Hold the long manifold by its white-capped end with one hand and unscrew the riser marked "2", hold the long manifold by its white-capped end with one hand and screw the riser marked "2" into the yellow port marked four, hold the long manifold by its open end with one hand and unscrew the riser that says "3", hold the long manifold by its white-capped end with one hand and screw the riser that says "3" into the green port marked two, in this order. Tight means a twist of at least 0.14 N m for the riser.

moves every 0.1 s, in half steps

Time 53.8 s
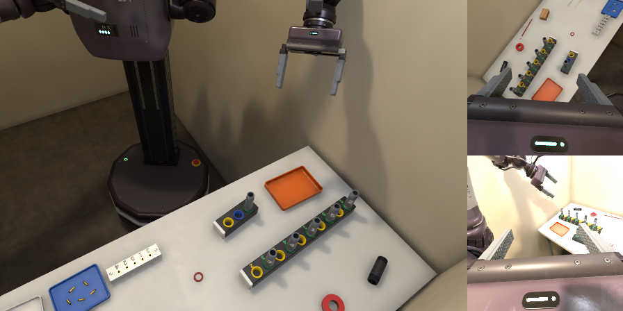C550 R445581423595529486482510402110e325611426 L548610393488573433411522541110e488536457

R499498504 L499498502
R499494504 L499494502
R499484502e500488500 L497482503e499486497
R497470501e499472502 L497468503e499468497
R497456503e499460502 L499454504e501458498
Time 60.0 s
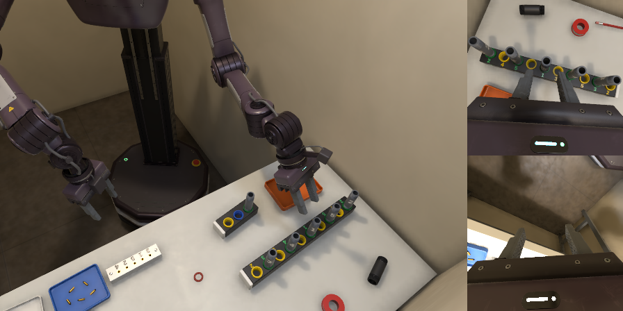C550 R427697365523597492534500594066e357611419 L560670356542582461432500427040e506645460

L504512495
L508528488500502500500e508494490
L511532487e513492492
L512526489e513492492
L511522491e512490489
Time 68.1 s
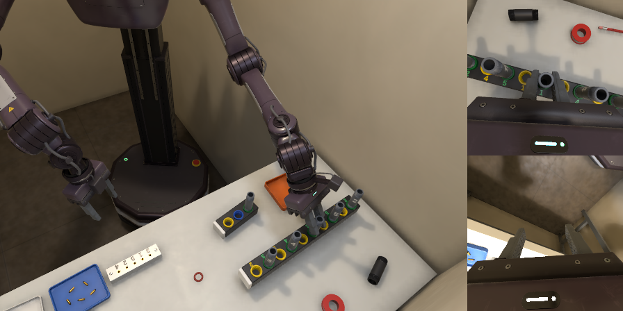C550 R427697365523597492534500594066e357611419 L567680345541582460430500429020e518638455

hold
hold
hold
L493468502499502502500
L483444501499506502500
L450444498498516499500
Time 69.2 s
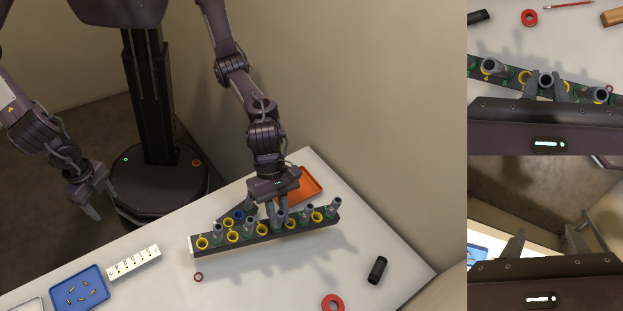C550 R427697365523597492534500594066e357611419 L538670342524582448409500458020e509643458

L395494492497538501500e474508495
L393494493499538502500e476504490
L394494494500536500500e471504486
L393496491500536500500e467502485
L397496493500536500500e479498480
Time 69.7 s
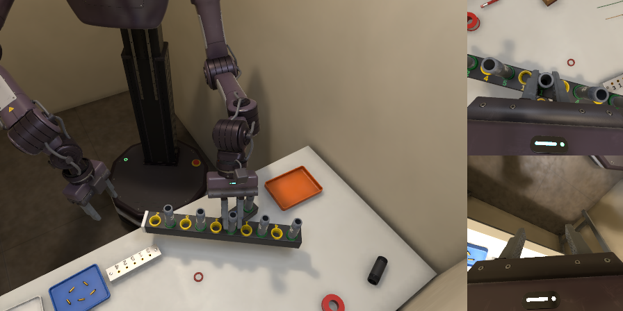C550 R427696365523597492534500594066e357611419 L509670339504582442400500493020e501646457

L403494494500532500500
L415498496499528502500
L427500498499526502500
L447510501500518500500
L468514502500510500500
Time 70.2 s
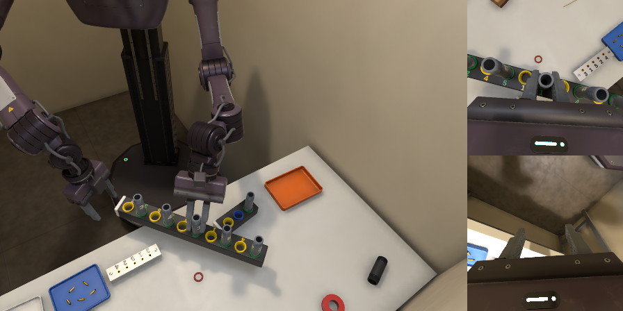C550 R427697365523597492534500594066e357611419 L490672338491582443401500515020e497646454

L486510504
hold
hold
hold
hold
R497502501 L476504509500502500500
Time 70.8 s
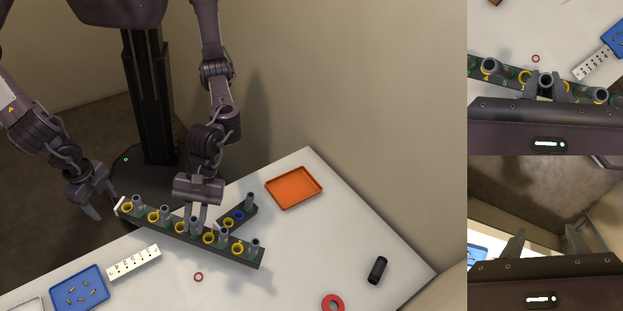C550 R427697365523597492534500594066e357611419 L489674338491582443401500516020e497646455

R497506501 L456512517
R497504503 L451514519e493506515
L456512519e494506513
L458514517e499504510
L465514516e502502507
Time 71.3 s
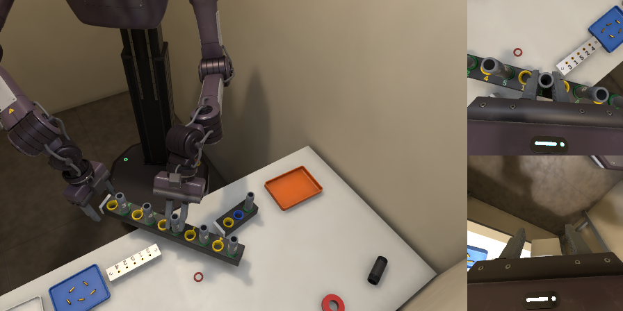C550 R427698365523597492534500594066e357612419 L477679342490582443401500517020e497648460

L470514513e501502504
R499498502 L475516513e501502503
L480516510e502500501
R499498502500500500489 L487516508e504498499
L494516506e503498499
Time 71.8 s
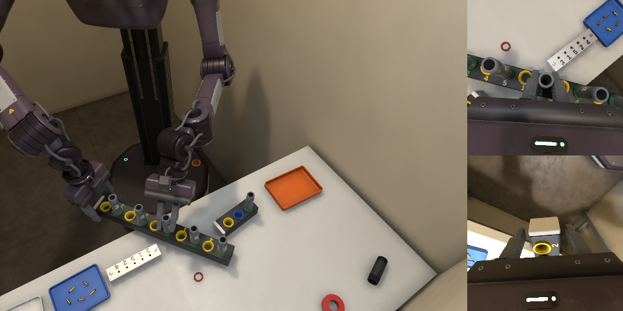C550 R427698365523597492534500594066e357612419 L471685344490582443401500517020e498648462

L499512504
L499504504
R497498503 L499498504
hold
R499498504500500500460 L499500502500500500514
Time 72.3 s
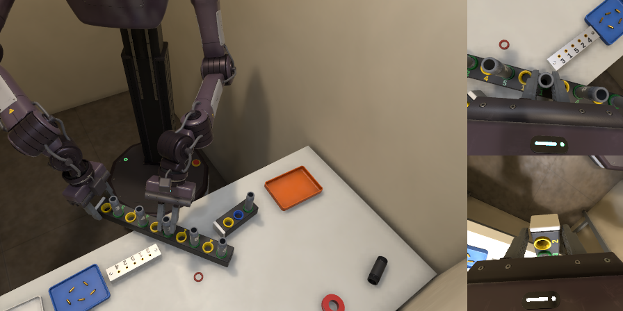C550 R427698365523597492534500594048e357612419 L471686344490582443401500517020e499648462

R499498504500500500460
R499498502500500500460
R499498502500500500490
R499498502498500499490
R499498502500500500490
hold
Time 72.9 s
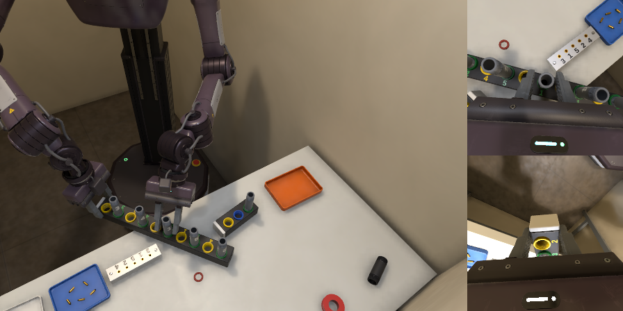C550 R427698365523597492534500594045e358612419 L471686344490582443401500517034e499648462

hold
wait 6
L502474518
L505452535
L505442542
L509444537502500501496
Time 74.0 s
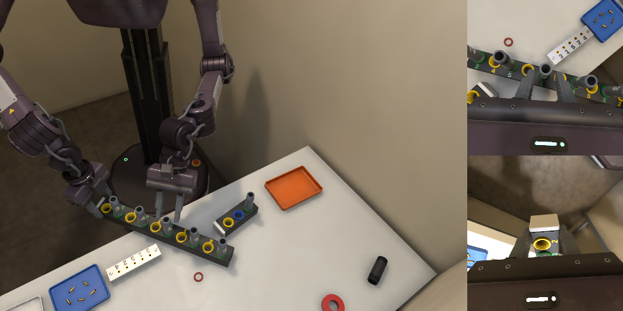C550 R427698365523597492534500594045e358612419 L472678350490582443401500517034e497650466

L530448518514492503500e430502476
L551456498528484503500e402488433
L567470476539478505500
L580480457543476504500
L583486448544474502500
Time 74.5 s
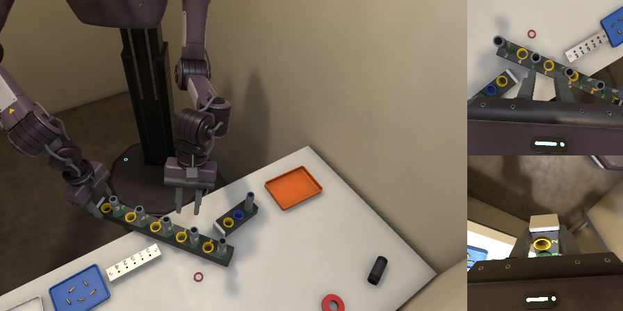C550 R427698365523597492534500594045e358612419 L487669347494593465400494501030e480644448

L581492449542474500500
L572498457537476498500
L561504464531478496500
L544512477525482496500
L529516489516488497500
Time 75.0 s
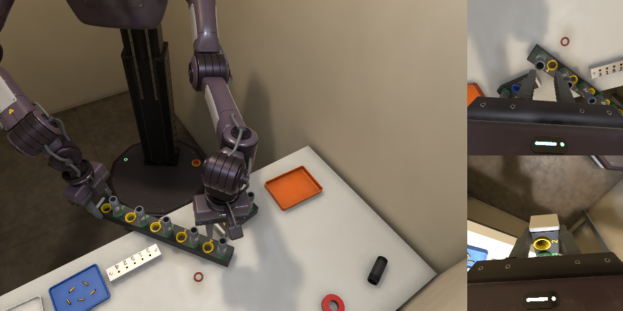C550 R427698365523597492534500594045e357612419 L505670335499600496402498479030e494622425

L514510496507494498500
L506500502503496499500
hold
hold
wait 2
L496498505
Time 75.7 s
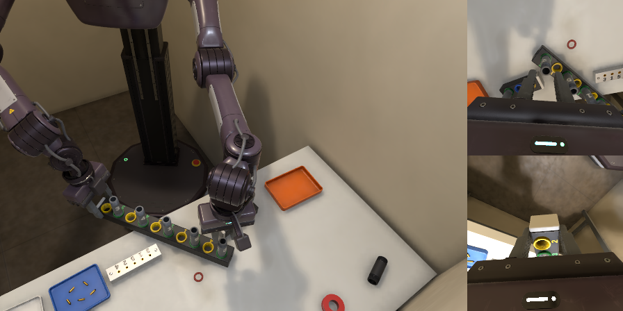C550 R427698365523597492534500594045e357612419 L507672334500600500403500476030e496618423

hold
L496496505
L496496505
hold
hold
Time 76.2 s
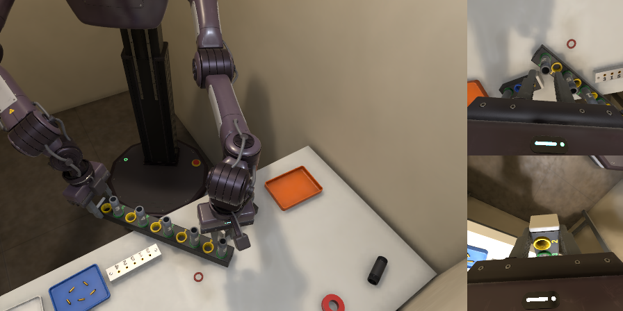C550 R427698365523597492534500594045e357612419 L507672334500600500403500476030e496618423

L497510503498488499500
L497524503498478499500
L497532503500484500500
L499530504500494500500
L499528504
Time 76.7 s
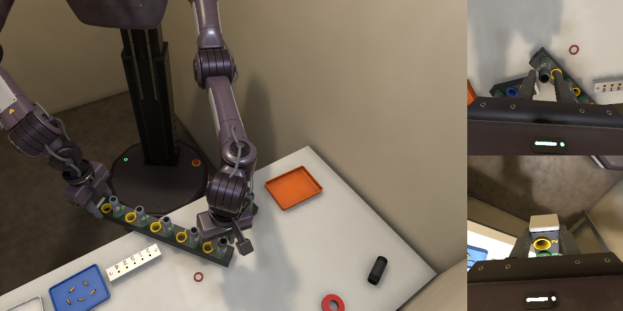C550 R427698365523597492534500594045e357612419 L507680334500600500406500465030e496619423

L498526506
L498522506
L498520506
L499518504
L499516504500500500470
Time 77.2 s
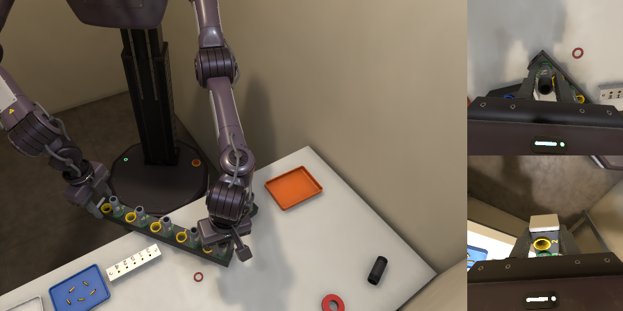C550 R427698365523597492534500594045e357612419 L507686334500600500406500465030e497618423

L498508506
hold
hold
hold
hold
L496496505500492500500
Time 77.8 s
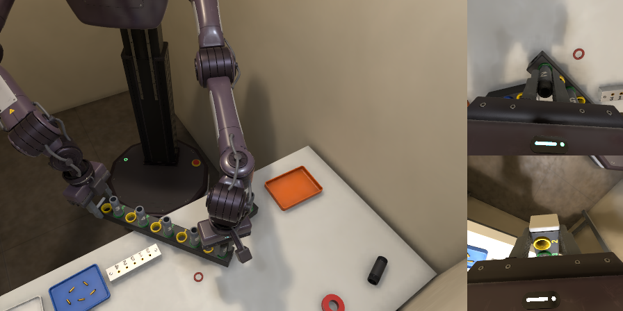C550 R427698365523597492534500594045e357612419 L507687334500600500406500465020e497617422

L496496505500450500500
L496496505500404500500
L496496505500384500500
L496496505500382500500
L496496507500382500500
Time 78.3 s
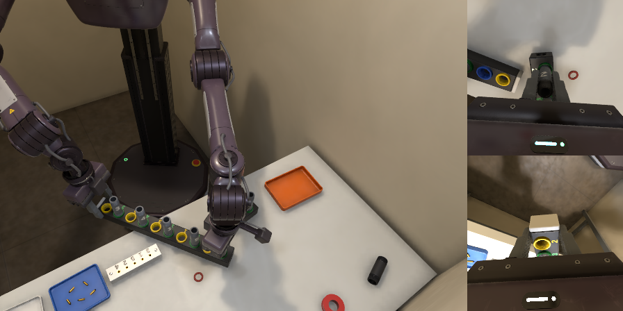C550 R427698365523597492534500594045e357612419 L507687334500600500461500408020e494620424

L496496507500382500500e477486488
L496496505500382500500e477474480
L496496505500382500500
L496496505500382500500
L498496506500382500500
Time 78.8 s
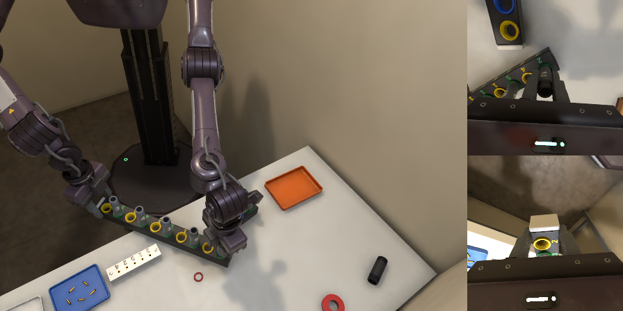C550 R427698365523597492535500594045e357612419 L507687334500600500566500425020e488616420

L498496506500382500500e495444471
L498496506500384500500e499452478
L497496508500384500500e501478490
L497496508500382500500e503492497
L497496508500382500500e503492497
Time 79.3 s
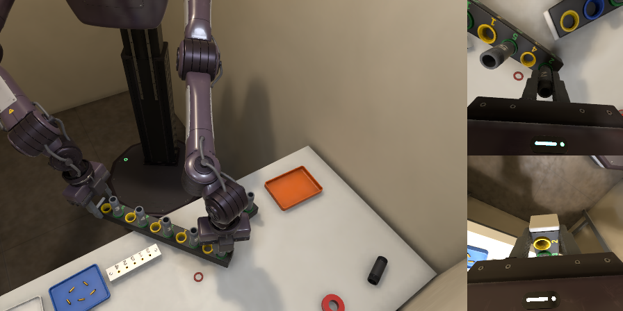C550 R427698365523597492535500594045e357612419 L507687334500600500596500526020e487609417

L497496508500382500500e504490495
L497496508500382500500e504490495
L499496508500384500500e503492497
L499496508500382500500e505494497
L499496508500382500500e505494497
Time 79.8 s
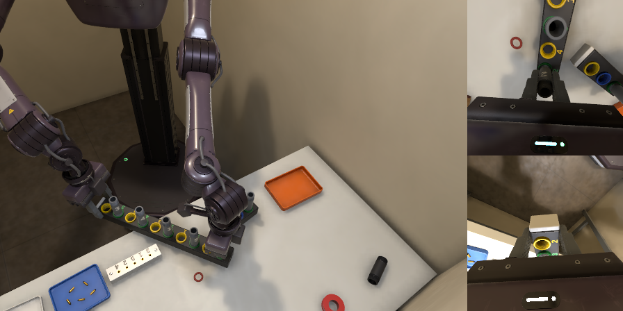C550 R427698365523597492535500594045e357612419 L507687333500600500519500598020e487609417

L499496508500382500500e503492497
L499496508500390500510e503492497
L499496508500432500500e503496499
L499496508500476500500
hold
